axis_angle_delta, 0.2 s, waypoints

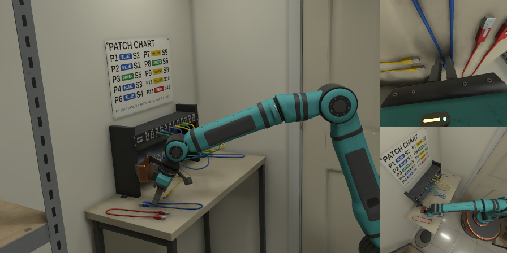R 752 428 16, 38 20 -90, -46 89 0, 12. Camera -175 1374 599, 60 -76 -23, -79 -61 -6

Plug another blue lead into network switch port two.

position: 0.0 -0.1 -0.3
